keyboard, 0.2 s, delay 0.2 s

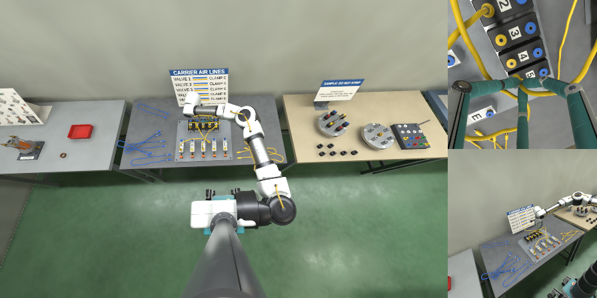R -113 991 614, 23 96 14, 72 -26 65, 2, tips 0 -11 199, 5 3 200, -5 3 199. Base. Head -2 69. Camera 1144, 0 93 36, 100 0 0

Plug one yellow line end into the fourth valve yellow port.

> z3
